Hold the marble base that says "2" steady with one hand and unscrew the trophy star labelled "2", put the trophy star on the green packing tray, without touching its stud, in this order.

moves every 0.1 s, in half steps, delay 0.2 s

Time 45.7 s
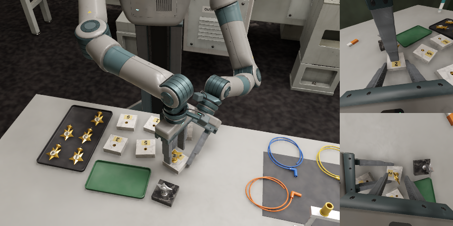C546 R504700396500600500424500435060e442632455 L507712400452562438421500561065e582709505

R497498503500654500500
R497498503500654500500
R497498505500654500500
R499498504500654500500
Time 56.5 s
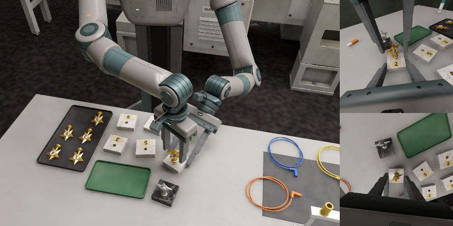C546 R504700396501600500447500585046e442634455 L507712400452562438421500561065e582709505

R499498502500420500480
R499498502498372501500
R499498502498354501500
R497498503498348501500
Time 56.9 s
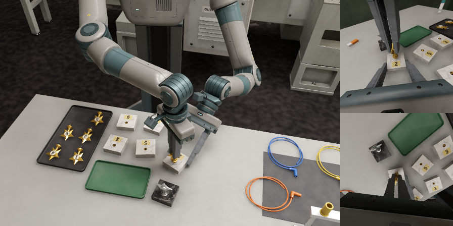C546 R504700396500600500433500574010e442633455 L507712400452562438421500561065e582709505

R497498503500346500500
R497498503500346500500
R497498503500346500500
R497498503498346501500
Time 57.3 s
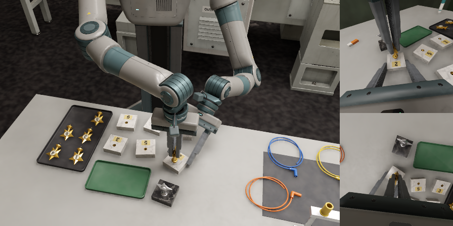C546 R504700395500600500400500499010e442632455 L507712400452562437421500561065e582709505

R499498502498346501500
R499498502498346501500
R499498502498346501500
R499498502498346501500
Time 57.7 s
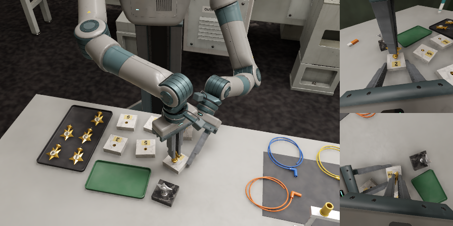C546 R504700396500600500435500424010e442631455 L507712400452561437420500561065e582709505

R499498502500352500500
R497498505500388500500
hold
hold
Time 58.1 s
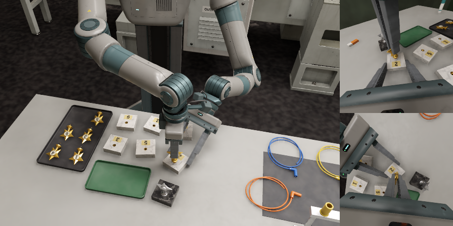C546 R504700395500600500510500400010e442630455 L507712400452562437420500561065e582709505

R499498502
hold
R499498502
hold
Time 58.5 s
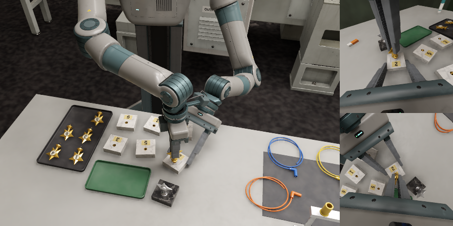C546 R504700396501600500521500402010e442630455 L507712400452562437421500561065e582709505

R497498503498520501540
R497498503498566501540
R497498503500610500540e509512502
R497498503500638500511
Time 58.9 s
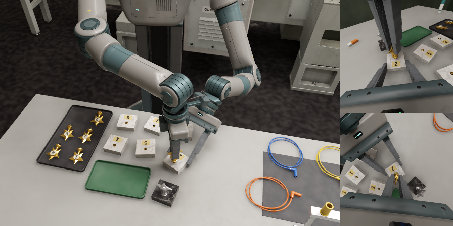C546 R504700396500600500511500401049e442630455 L507712400452562438421500561065e582709505

R499498504500648500500
R499496504500652500500
R499496502500652500500
R497496503500654500500
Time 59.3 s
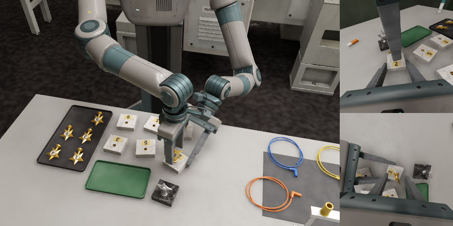C546 R504700396500600500437500422060e442631455 L507712400452562438421500561065e582709505

R497498503500654500500
R499498502500654500500
R499498502500654500500
R499498502500654500500
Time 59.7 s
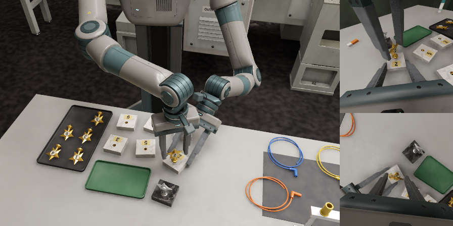C546 R504700396500600500400500496060e442632455 L507712400452562438421500561065e582709505

R497498505500654500500
R497498505500654500500
R497498505500650500460e507516504
R497496503500586500460
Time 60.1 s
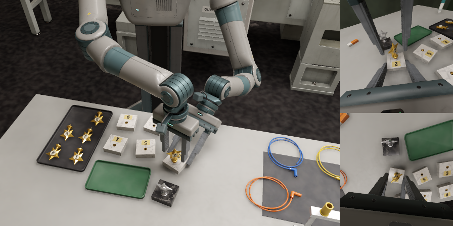C546 R504700396500600500432500573060e442633455 L507712400452562438421500561065e582709505

R497498503500494500460
R499496502500412500476
R499498502500368500500
R499496502500352500500
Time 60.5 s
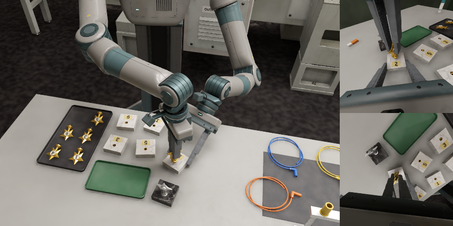C546 R504700396500600500447500585010e442634455 L507712400452562437420500561065e582709505

R499496502500348500500
R499496502498346499500
R497496503499346498500
R497496505499346498500
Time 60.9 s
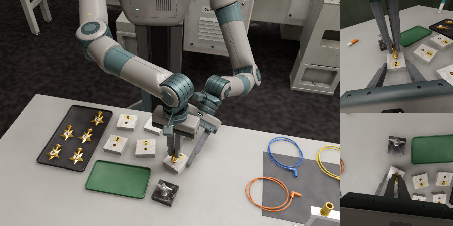C546 R504700395500600500402500518010e443632455 L508712400452562437420500561065e582709505

R497498505500346500500
R499498502500346500500
R499498502500346500500
R499498502500346500500
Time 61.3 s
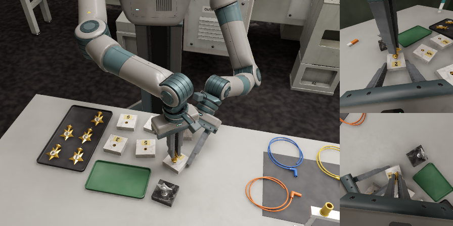C546 R504700396500600500422500437010e442631455 L507712400452562438421500561065e582709505

R499498502500346500500
R497498503500354500500
R497498503500394500500
R497498505500440500500
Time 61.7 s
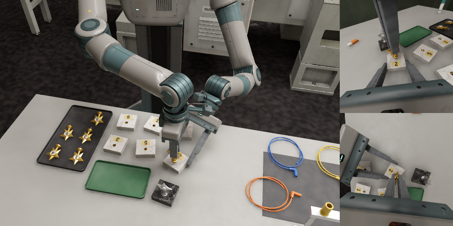C546 R504700395500600500495500400010e442630455 L507712400452562437420500561065e582709505

hold
R497498505500492500500
hold
hold
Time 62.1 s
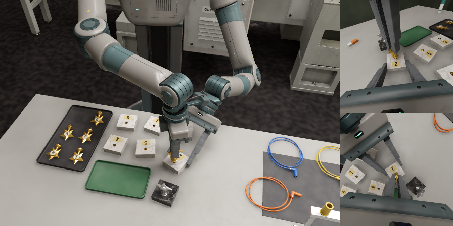C546 R504700396500600500521500402010e442630455 L507712400452562437421500561065e582709505

R499498502
hold
hold
hold
R499498502500544500540
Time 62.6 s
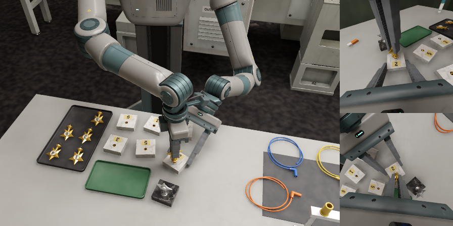C546 R504700395500600500522500402010e442630455 L507712400452562438421500561065e582709505

R497498503500588500540
R497498505500622500540
R497496505500634500522
R497496503500638500500e509510502
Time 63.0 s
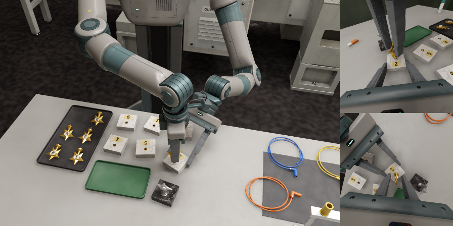C546 R504700395500600500486500401050e442630455 L507712400452562438421500561065e582708505

R497496503500642500500
R499498502500642500500
R499498502500634500500
R499498502500598500500
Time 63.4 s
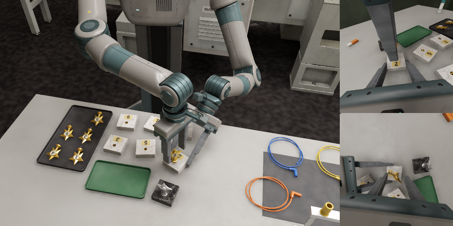C546 R504700396500600500420500439062e442631455 L507712400452562438421500561065e582709505

hold
hold
hold
hold
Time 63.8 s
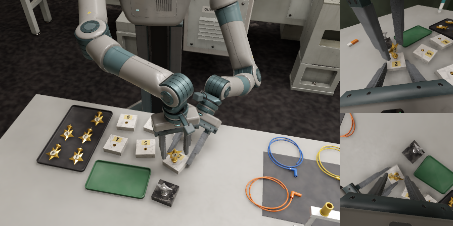C546 R504700395500600500403500477062e442631455 L507712400452562438421500561065e582709505

hold
R497496503500500500460
R497496503500500500460
R497496503500500500460
R499498504500500500490
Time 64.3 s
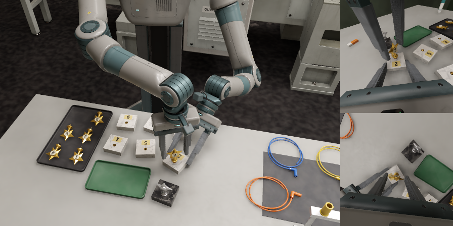C546 R504700395500600500402500478050e442631455 L507712400452562438421500561065e582709505

R499498504500474500490
R499496504500430500490
R499496504500386500500
R499496502499362498500
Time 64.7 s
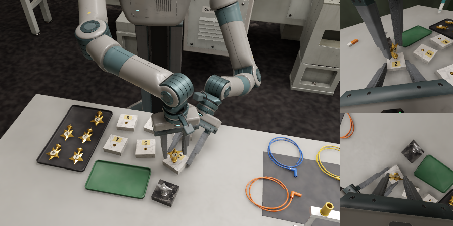C546 R504700395500600500404500472050e442631455 L507712400452562438421500561065e582709505

R497496503499352498500
R497496503499348498500
R497496503500346500500
R497496503500346500500
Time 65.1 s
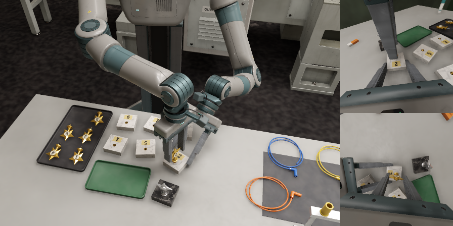C546 R504700395500600500448500414050e442630455 L508712400452562437421500561065e582709505

R499496504498346501500
R499496504500346500500
R497496503500346500500
R497496503500346500500
